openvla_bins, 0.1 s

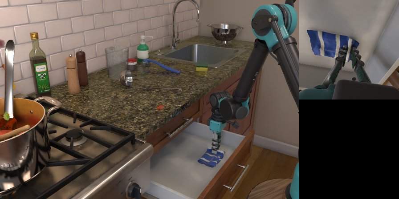R 316 235 1404, 0 92 39, 57 -32 76, 14. Camera 1414, 0 -92 -39

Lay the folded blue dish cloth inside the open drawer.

127 129 129 128 128 128 14
